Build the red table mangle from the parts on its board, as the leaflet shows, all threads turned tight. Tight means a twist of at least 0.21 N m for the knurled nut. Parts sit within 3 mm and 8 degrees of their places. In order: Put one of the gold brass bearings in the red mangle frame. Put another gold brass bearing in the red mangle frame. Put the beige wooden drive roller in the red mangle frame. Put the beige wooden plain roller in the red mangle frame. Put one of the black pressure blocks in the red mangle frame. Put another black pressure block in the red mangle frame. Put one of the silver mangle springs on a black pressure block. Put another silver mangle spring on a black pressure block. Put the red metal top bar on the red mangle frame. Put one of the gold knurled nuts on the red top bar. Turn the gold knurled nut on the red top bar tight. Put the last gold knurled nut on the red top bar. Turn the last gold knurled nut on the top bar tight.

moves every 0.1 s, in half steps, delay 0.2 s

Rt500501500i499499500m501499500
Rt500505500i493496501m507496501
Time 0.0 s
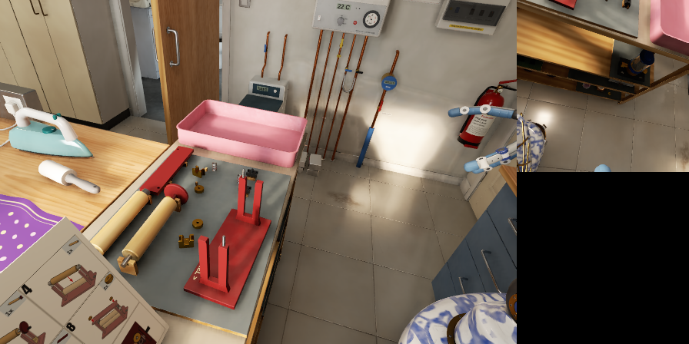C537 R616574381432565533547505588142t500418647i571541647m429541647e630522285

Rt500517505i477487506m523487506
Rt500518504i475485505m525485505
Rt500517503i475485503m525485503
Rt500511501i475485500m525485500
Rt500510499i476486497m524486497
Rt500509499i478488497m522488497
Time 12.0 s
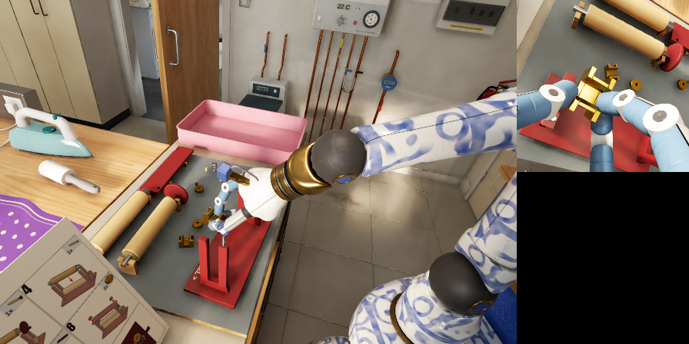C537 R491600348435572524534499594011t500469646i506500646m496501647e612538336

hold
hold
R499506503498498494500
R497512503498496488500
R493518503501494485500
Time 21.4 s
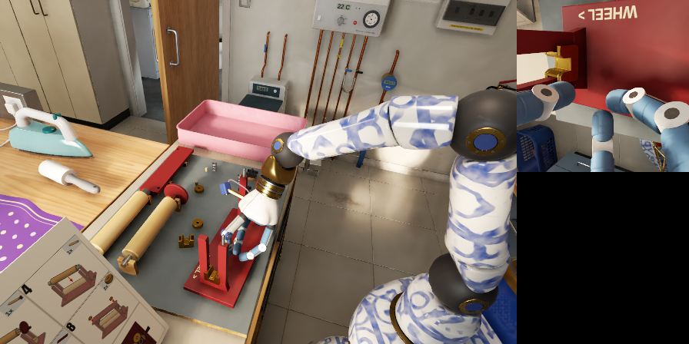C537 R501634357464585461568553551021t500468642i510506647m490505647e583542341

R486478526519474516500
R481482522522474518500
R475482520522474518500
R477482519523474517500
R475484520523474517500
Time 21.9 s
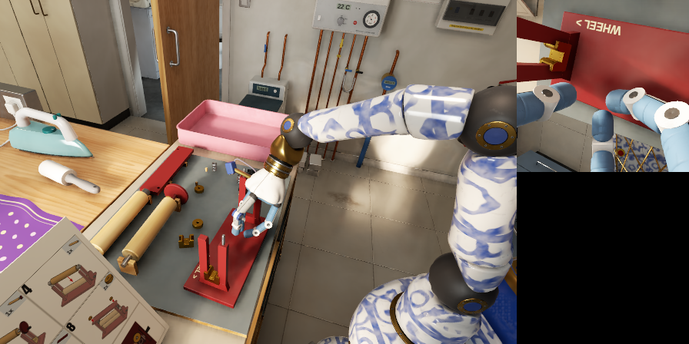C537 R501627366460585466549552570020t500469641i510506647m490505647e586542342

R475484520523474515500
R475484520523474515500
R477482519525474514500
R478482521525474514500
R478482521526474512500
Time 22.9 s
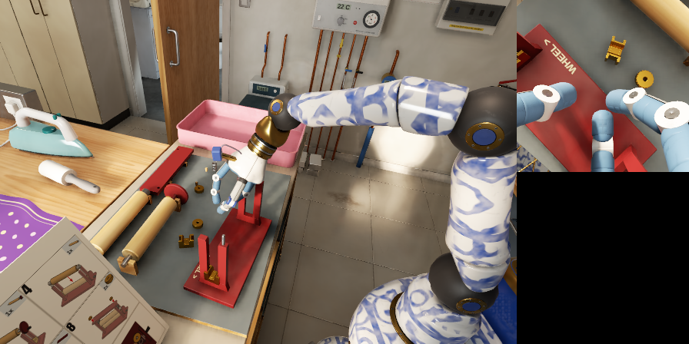C537 R488618377450585482494518598020t500469641i510506647m490505647e583543343

R474520510515486505500
R482522504508492504500
R491514499
hold
hold
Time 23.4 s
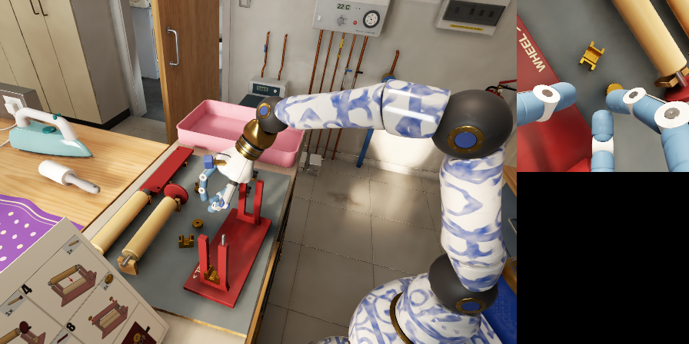C537 R481621381449585488478500597020t500469641i510506647m490505647e578545344

hold
R500500500t500492504
Rt500491505
Rt500492504
Rt500496502
hold
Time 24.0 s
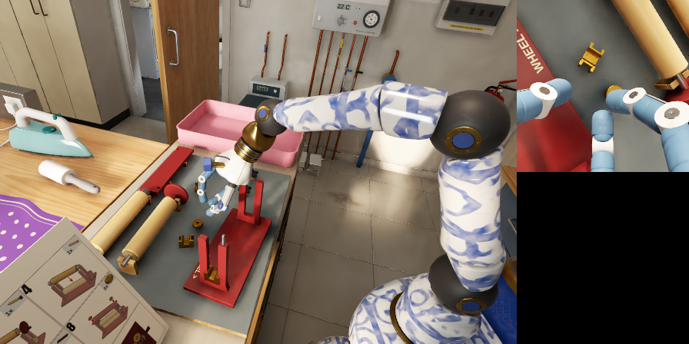C537 R480622380448585488478500597024t500463645i510506647m490505647e578545345

hold
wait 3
R493518498500502500500
R483538496500504500500
R476552492500504500500
R475560490500506500500
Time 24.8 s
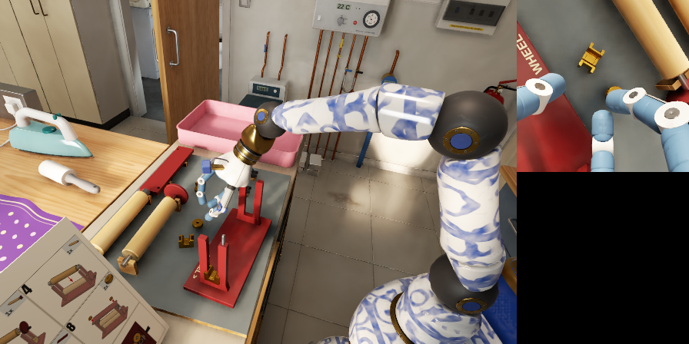C537 R479624380448585489479500598027t500459646i510506647m490505647e577545345

R473562491500506500500
R474562493500506500500
R478554493
R481546494
R485536495
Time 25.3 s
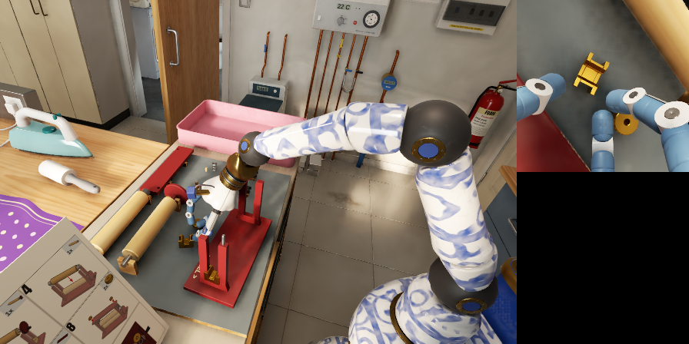C537 R472641378448585491484501599027t500459646i510506647m490505647e568550346

R490526495
R494514496
hold
hold
hold
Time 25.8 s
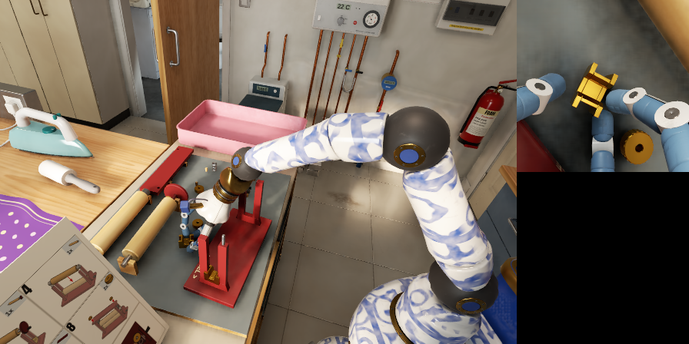C537 R469648377448585491484500599027t500459646i510506647m490505647e563553347

Rt500505500i495498500m505497500
hold
Rt500505500i495497500m505497500
Rt500505500i496497499m504498499
Rt500505500i496498499
Rt500505500
Rt500501500i497499499
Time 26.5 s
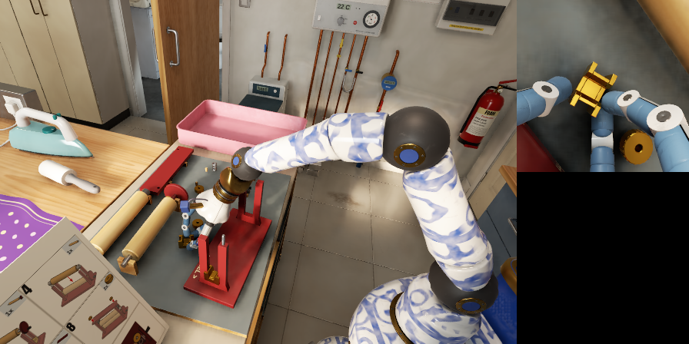C537 R469648377448585491484500599017t500465646i507503648m494503648e563553347

R501496502t500507498i488494493m512494493
R503478501t500515494i480489485m521489485
R505454502500502500500t500520492i475486480m526486479
R515432507500506500500
R528422513500512500500i475487481m526486480
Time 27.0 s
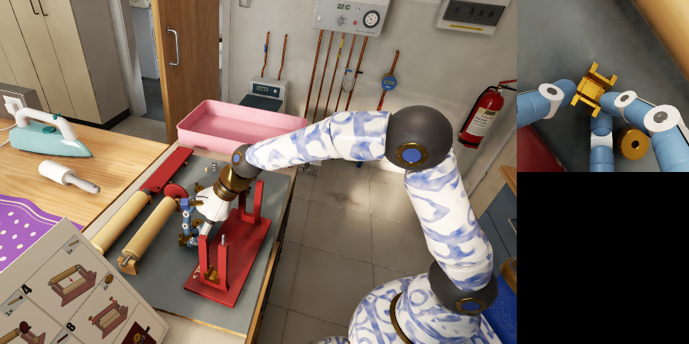C537 R469645377448585491484500599012t500469646i505502647m495502647e564553347

R540416517500516500500
R546414521500520500500
R549414522500520500500
R549414522499520498500
R551416523501520497500
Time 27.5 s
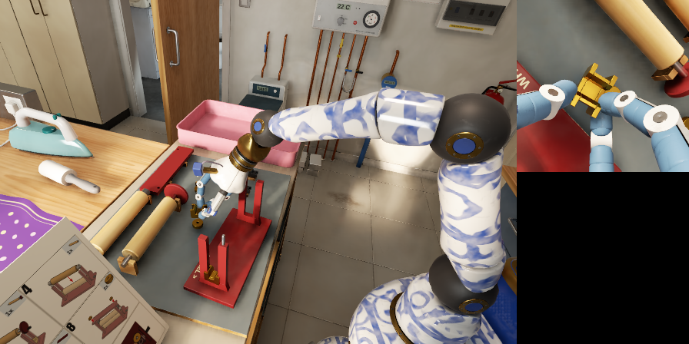C537 R479623381447585498497500600012t500469646i505502647m495501647e576545342

R554420525501522497500
R562426528500524500500
R568436532500524500500
R572458533499524498500
R570480532499522498500
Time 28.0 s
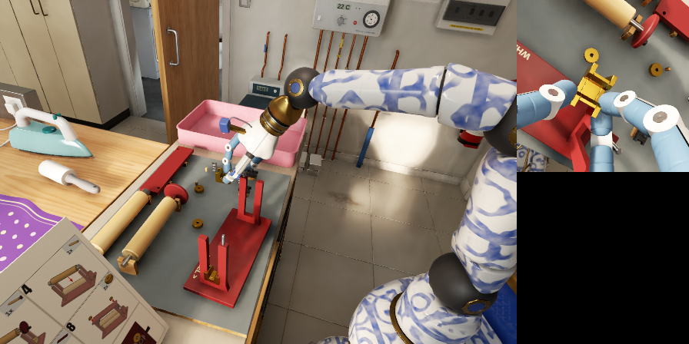C537 R494602389448585509518500598012t500469646i505502647m495501647e594540339

R554498525500518500500
R536508516500512500500
R518508508
hold
hold
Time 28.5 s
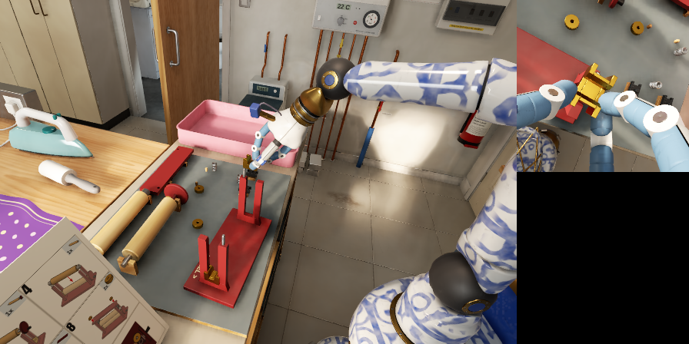C537 R508599395450585517533500594012t500469646i505502647m495501647e607538339

hold
R501514502503496501500
R501528502504490505500
R501532502502490506500
R503530501501492504500
R502520499
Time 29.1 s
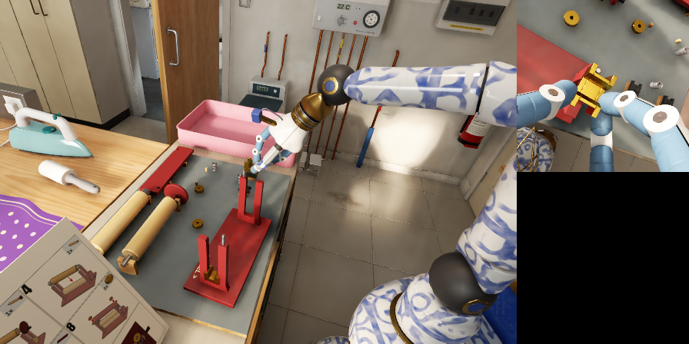C537 R509602396448584517530499595012t500469646i505502647m495501647e608538339

hold
hold
hold
R500502500501500502500
R500504500
R500504500501500502500
